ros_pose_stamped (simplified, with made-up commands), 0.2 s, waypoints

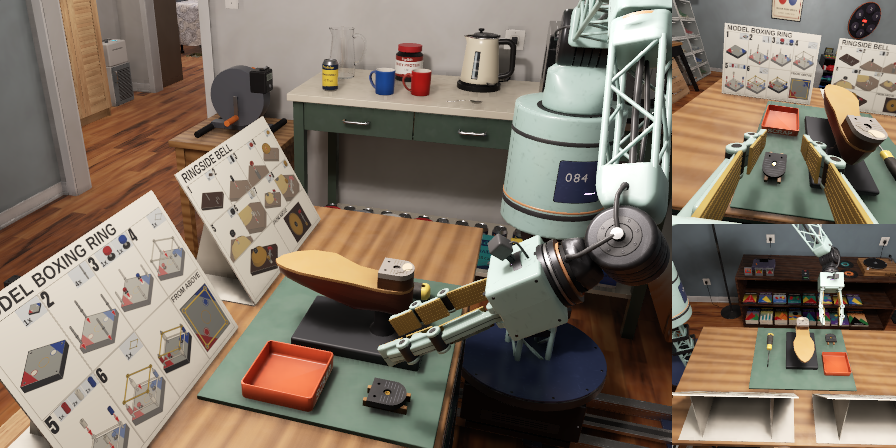R 848 -584 952, -27 -77 -58, -94 34 -1, 68. Base. Camera 1602 -733 1505, -90 5 -43, 6 100 1
pose: {position: {x: 0.8483, y: -0.5844, z: 0.9519}, orientation: {x: 0.509, y: -0.727, z: 0.269, w: 0.373}}
gripper: {position: 0.0680}
base: {forward: 0.0000, left: 0.0000, turn_left: 0.000}

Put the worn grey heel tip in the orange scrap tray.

pose: {position: {x: 0.8232, y: -0.5702, z: 0.9913}, orientation: {x: 0.509, y: -0.728, z: 0.263, w: 0.377}}
gripper: {position: 0.0758}
base: {forward: 0.0000, left: 0.0001, turn_left: 0.000}
